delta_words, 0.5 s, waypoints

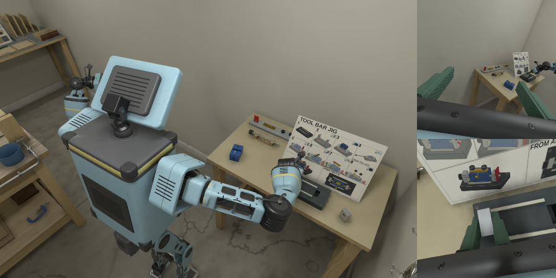R 381 1034 830, 37 80 47, 79 0 -62, 20. L -517 701 1226, 98 9 19, 19 1 -98, 110. Base. Camera 1125, -3 69 73, 100 5 0

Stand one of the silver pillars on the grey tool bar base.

R left 7 down 6 away 1 cw 1 close 19 L right 0
